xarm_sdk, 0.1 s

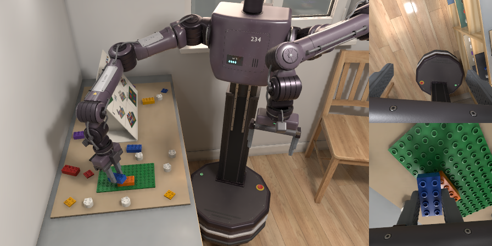R 564 -378 871, 4 23 -97, -99 14 0, 31. L 509 142 1114, 0 0 -100, 0 -100 0, 110. Base. Camera 1220 86 1730, -75 -23 -62, -29 96 0
right.set_servo_cartesian([563.8, -377.5, 870.7, -179.8, 13.6, -98.2])
right.set_gripper_position(236)
left.set_servo_cartesian([508.7, 141.7, 1113.6, -179.9, 0.1, 0.0])
left.set_gripper_position(850)
base.move(0.0, 0.0, 0.0)

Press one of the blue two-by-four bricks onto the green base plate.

right.set_servo_cartesian([563.9, -398.2, 867.6, -179.8, 8.4, -90.1])
right.set_gripper_position(0)
left.set_servo_cartesian([508.9, 142.0, 1113.4, -179.9, 0.1, 0.0])
